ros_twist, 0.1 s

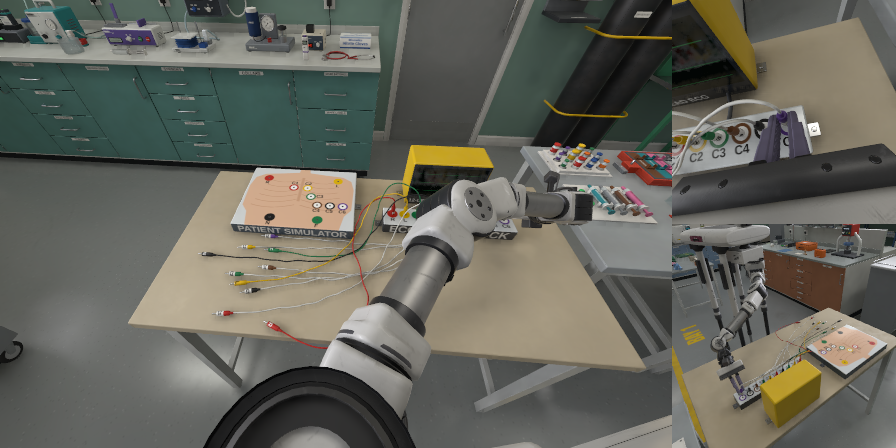R 691 -648 906, 65 -21 -73, -29 -96 2, 11. Base. Camera 247 -17 1475, 66 -15 -74, -22 -98 0

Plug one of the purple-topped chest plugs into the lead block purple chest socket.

twist: {linear: {x: 0.000, y: -0.002, z: -0.055}, angular: {x: 0.00, y: 0.00, z: 0.00}}
gripper: {position: 0.000}
cmd_vel: {linear: {x: 0.000, y: 0.000}, angular: {z: 0.00}}
